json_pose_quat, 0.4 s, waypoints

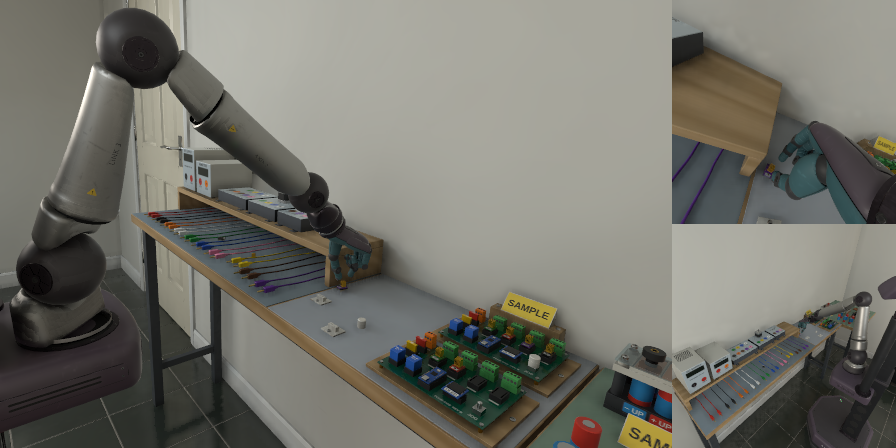R 571 -98 46, 9 16 -98, 98 -21 5, 7, tips 15 31 124, 16 62 126, 7 44 74, -10 41 66, -22 39 59. Base. Camera -24 -720 375, 65 72 -24, 75 -66 6
{"arm": {"position": [0.571, -0.098, 0.046], "rotation": [0.036, -0.773, -0.628, -0.085], "gripper": 0.007, "thumb": [0.015, 0.031, 0.124], "index": [0.016, 0.062, 0.126], "middle": [0.007, 0.044, 0.074], "ring": [-0.010, 0.041, 0.066], "little": [-0.022, 0.039, 0.059]}, "base": [0.000, 0.000, 0.000]}

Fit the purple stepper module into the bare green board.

{"arm": {"position": [0.573, -0.092, 0.025], "rotation": [0.035, -0.787, -0.610, -0.084], "index": [0.016, 0.063, 0.126], "middle": [0.007, 0.043, 0.073], "little": [-0.021, 0.039, 0.059]}}
